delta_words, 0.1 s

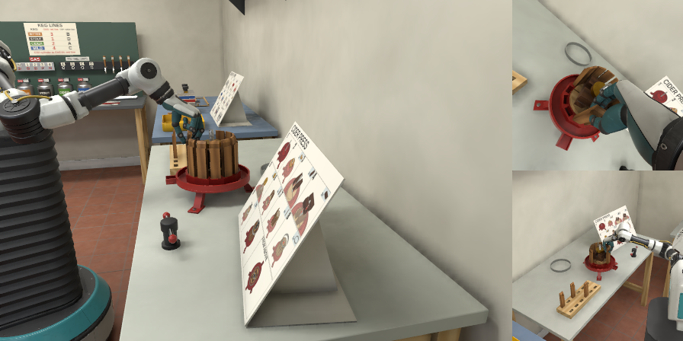R -203 271 1065, 0 100 0, 97 0 24, 10, tips 15 34 124, 24 58 125, 7 58 125, -10 43 56, -22 42 51. Base. Camera 454, 0 33 94, 100 0 0

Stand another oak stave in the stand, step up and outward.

R down 6 tipaway 0 close 10t501511497i499494498m499495497r500500500l501500500 B500500500
